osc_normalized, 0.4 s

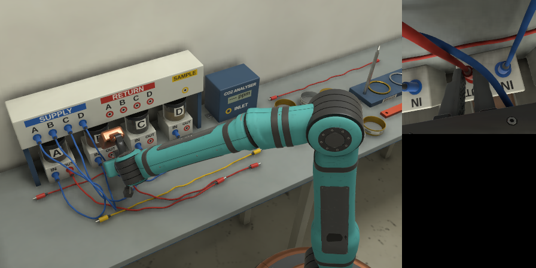R 558 519 42, 79 10 -60, -13 99 0, 11. Camera -466 633 1056, 69 -27 -67, -36 -93 1

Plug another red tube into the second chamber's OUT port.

[0.033, 0.009, 0.006, 0.000, 0.000, 0.000, 0.99]
